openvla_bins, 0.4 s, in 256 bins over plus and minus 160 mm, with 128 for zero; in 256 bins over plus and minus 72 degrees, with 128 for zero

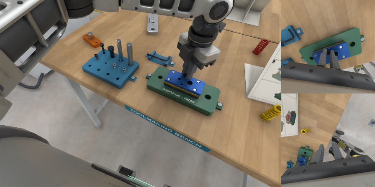R 365 71 182, 0 58 82, 8 81 -58, 27. L 156 -67 459, 1 59 81, 43 73 -54, 12. Base. Head 20 54. Camera 406, 0 -58 -81

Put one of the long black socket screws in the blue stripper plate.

128 128 128 128 128 128 64 128 128 128 128 97 84 62 128 128 128 128 128
